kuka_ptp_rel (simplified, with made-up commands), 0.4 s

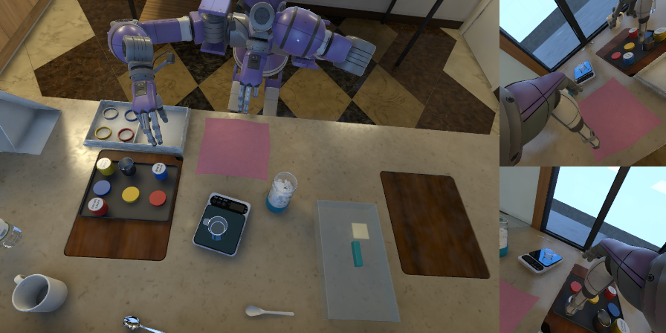R joints 130 65 -66 103 79 -59 35, 620 -236 1041, 31 28 -91, 93 13 35, 96, tips 15 -12 123, 23 106 124, 6 106 125, -10 40 66. L joints 157 22 -78 112 88 -101 89, 448 -16 1055, 0 0 -100, -100 0 0, 96, tips 15 12 123, 23 -106 124, 6 -106 125, -10 -40 66. Torso joints 262. Base. Camera 1078 26 1697, -51 1 -86, -14 99 9

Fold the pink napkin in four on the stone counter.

R: PTP_REL {A1 5.17, A2 -0.89, A3 -6.91, A4 0.75, A5 -0.26, A6 1.77, A7 1.20}
L: PTP_REL {A1 0.03, A2 -0.01, A3 0.02, A4 -0.06, A5 0.02, A6 -0.02, A7 -0.04}
